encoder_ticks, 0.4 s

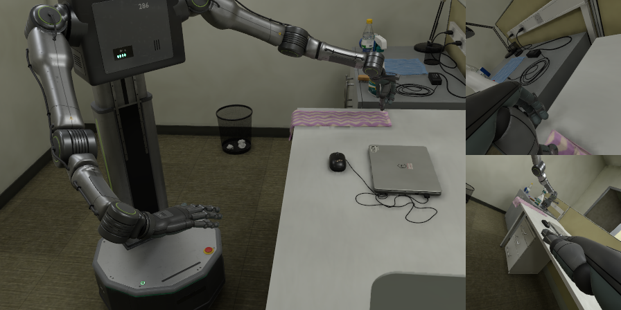R joints 47 17 39 71 -95 -99, 707 -188 831, -4 29 -96, -13 95 30, 32, tips 66 123 89, 31 166 121, 5 179 124, -20 166 123, -44 137 112. L joints 19 58 35 17 -65 80, 420 967 801, -1 4 -100, 28 -96 -4, 45, tips 18 -24 148, 25 -87 149, 5 -87 149, -15 -88 145, -33 -90 130. Torso joints 789. Camera 1621 -596 1639, -74 47 -49, 57 82 -6
2583,2242,2495,2854,968,927,32,66,123,89,31,166,121,5,179,124,-20,166,123,-44,137,112,2259,2707,2452,2240,1310,2962,45,18,-24,148,25,-87,149,5,-87,149,-15,-88,145,-33,-90,130,789

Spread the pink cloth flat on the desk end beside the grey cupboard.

2583,2243,2496,2854,968,927,31,66,123,89,31,167,120,5,179,125,-20,166,122,-44,138,111,2316,2684,2333,2209,1353,2967,45,18,-24,148,25,-87,149,5,-87,150,-15,-88,145,-33,-90,130,789
